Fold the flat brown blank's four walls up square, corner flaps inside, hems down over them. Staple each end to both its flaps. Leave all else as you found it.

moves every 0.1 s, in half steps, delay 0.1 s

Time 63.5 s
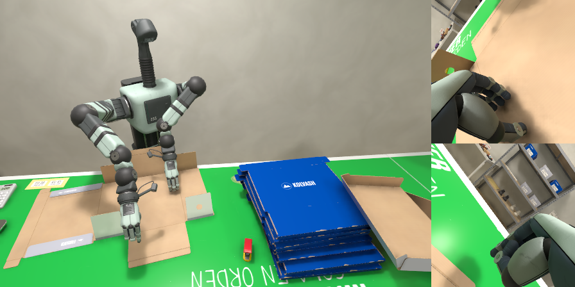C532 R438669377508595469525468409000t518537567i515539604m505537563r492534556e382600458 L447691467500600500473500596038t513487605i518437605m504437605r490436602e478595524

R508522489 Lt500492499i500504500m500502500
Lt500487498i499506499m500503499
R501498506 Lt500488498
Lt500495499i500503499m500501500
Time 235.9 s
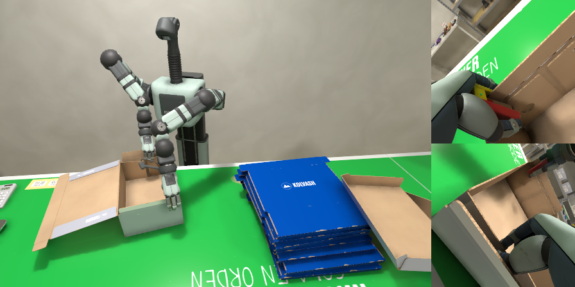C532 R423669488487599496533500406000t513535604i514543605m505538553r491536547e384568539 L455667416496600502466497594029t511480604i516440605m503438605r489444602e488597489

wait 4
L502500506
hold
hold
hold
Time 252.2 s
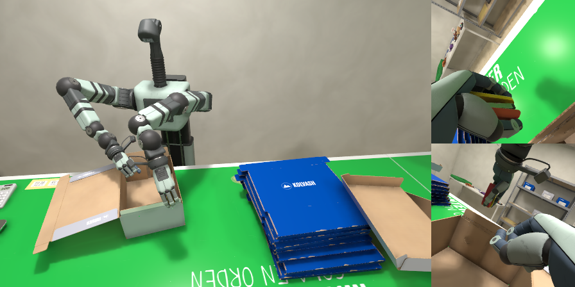C532 R422654441557579479528457414000t529555586i518535554m505534554r492532550e345589509 L458649402520597510467497594029t510480604i519440605m504438605r489442601e461599485

R427508554526502499500
R456518536516500500500
R488530514
R502536502
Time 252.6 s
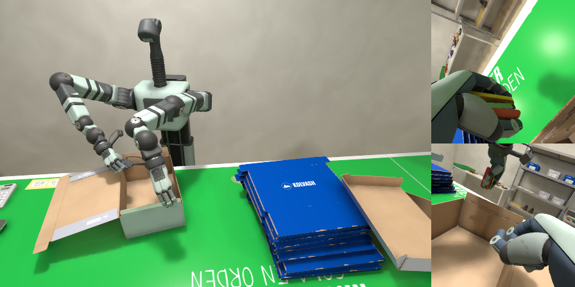C532 R409657451558581490527470409000t529555586i518535554m505534554r492532550e334587519 L457648402524596511470496595029t510480604i519440605m504438605r489442601e457602485

R504534497
R502520500
hold
R503498506
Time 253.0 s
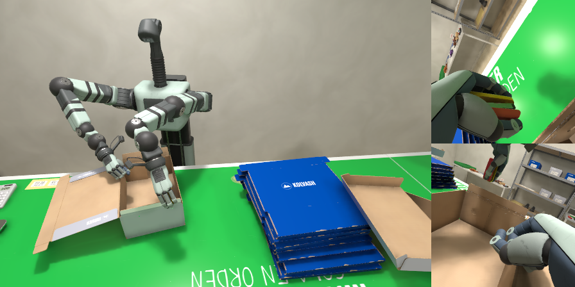C532 R409663450558581490527470409000t529555586i518535554m505534554r492532550e334591516 L458649401524596512470496595029t510480604i519440605m504438605r489442601e457602485

hold
L503500506
hold
hold
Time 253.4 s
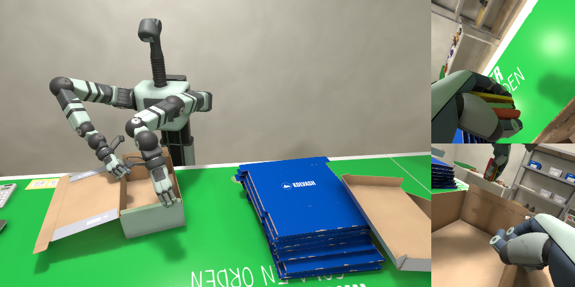C532 R410663451558581490527470409000t529555586i518535554m505534554r492532550e334590516 L458649402524596512470496595029t510480604i519440605m504438605r489442601e457602485

R502498502 Lt502489498m499503499r500500501
R502498502
hold
Lr500502500
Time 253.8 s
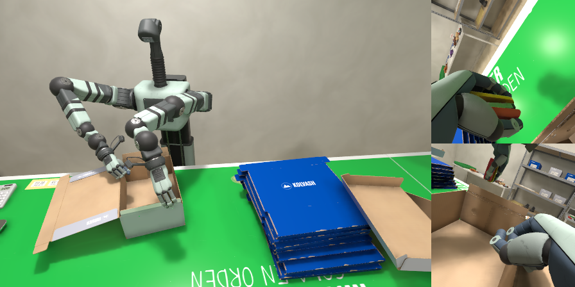C532 R410663451558581490527470409000t529555586i518535554m505534554r492532550e334590516 L458649402524596511470496595029t511480605i519439605m503438605r489441602e457602485

hold
R502502502
R502506502
R500508502
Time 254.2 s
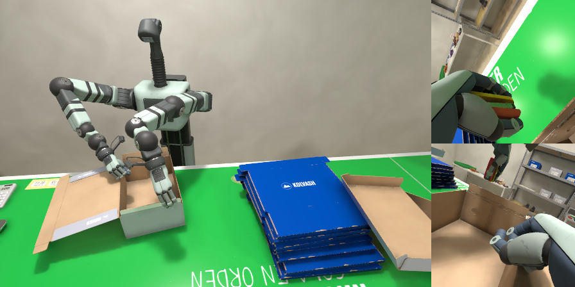C532 R410663451558581490527470409000t529555586i518535554m505534554r492532550e334591516 L458649402524596511470496595029t512480605i519439605m503438605r489443602e457602485

R500508502 Lt500489497r500501500
R502508502
R502508502
R502498502
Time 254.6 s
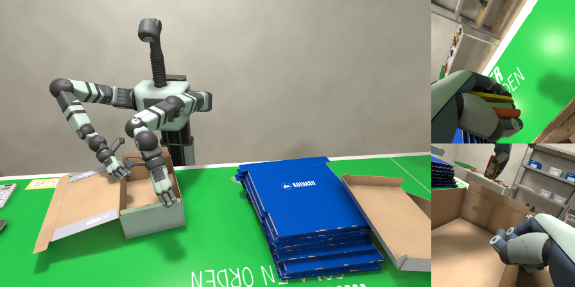C532 R410665450558581490527469409000t529555586i518535554m505534554r492532549e334592515 L457649402524596511470496595029t511480604i519439605m503438605r489443602e457602485

hold
R502498502
hold
hold
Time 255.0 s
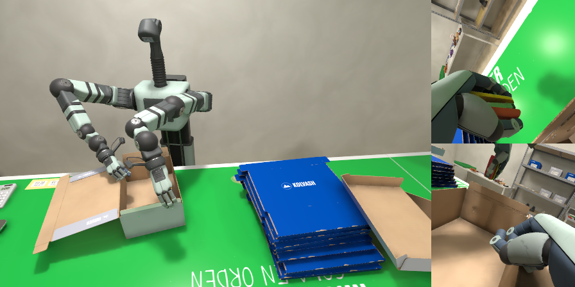C532 R410665450557581490527470409000t529555586i518535554m505534554r492532549e334592515 L458649402524596512470496595029t511480604i519439605m503438605r489443602e457602485

Lt499489497r500501500
Rr499499500
R501502504
R501506504
R502508502
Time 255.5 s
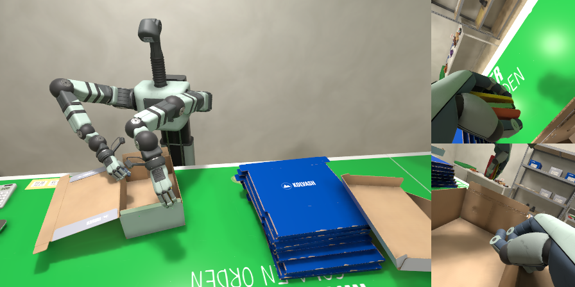C532 R410665450558581490527470409000t529555586i518535554m505534554r491531550e334592515 L458649402524596511470496595029t511480604i519440605m503438605r489444602e457602485

R502510502r501501499
hold
hold
L497540508
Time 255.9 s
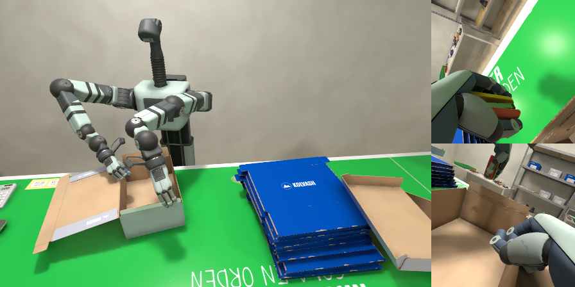C532 R410665450557581489527469409000t529555586i518535554m505534554r491532549e334592515 L458649402524596511470496595029t511480604i519440605m503438605r489444602e457602485

R501510504504500499500 L490572513
L491550519
L494516527
L492500533
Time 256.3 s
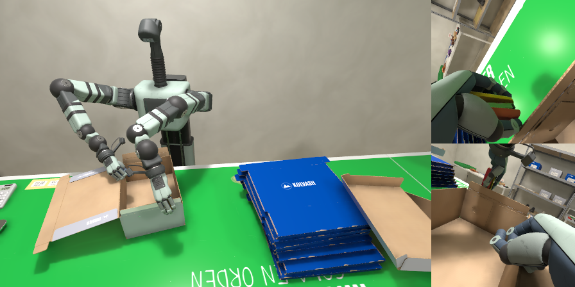C532 R410665450557581490527469409000t529555586i518535554m505534554r492532549e334592515 L456659404524596511470496595029t510480604i519439605m503438605r489444602e461601484

Rr500499501 L492498533
L492498531
L494500527
L496500517
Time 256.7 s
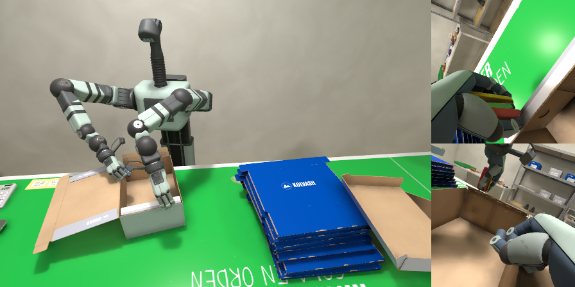C532 R410665450557581490527469409000t529555586i518535554m505534554r491531550e334592515 L454659411524597511470496595029t510480604i519439605m503438605r489444602e467593486

hold
hold
Rr501501500
hold
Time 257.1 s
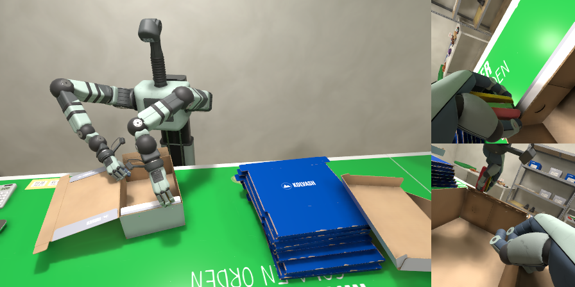C532 R410665450557581490527469409000t529555586i518535554m505534554r491531550e334592515 L453658412524597511470496595029t510480604i519439605m503438605r489444602e467593486

L502502502
hold
hold
hold
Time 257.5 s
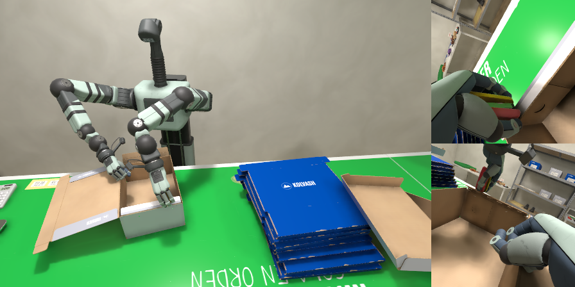C532 R410665450557581490527469409000t529555586i518535554m505534554r492532549e334592515 L453659412524597511470496595029t510480604i519439605m503438605r489444602e467593486

Lt500495499i500503499m500502499
Lt499500500i500501500m500501500
Rr500500499 Lt500501500i500499500m500499500r500499500
hold
Rr499500500 Li500499500m500498500r500498500
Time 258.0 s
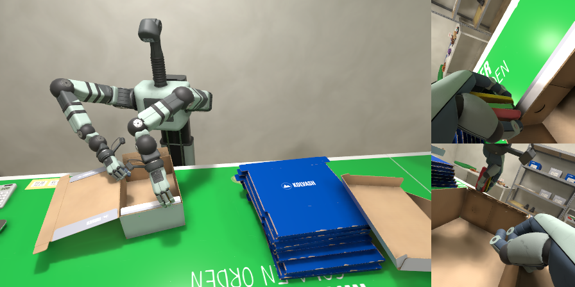C532 R410665450557581490527469409000t529555586i518535554m505534554r492532549e334592515 L454659412524597511470496595032t510482604i519438605m503437605r489443602e467593486

Lt500500499i500499500r500498500
R501508504 Lt500501500i500498500m500498500r500497500
Rr500499500 L502500502r500497500
Lt500498500i500501500m500500499r500499500
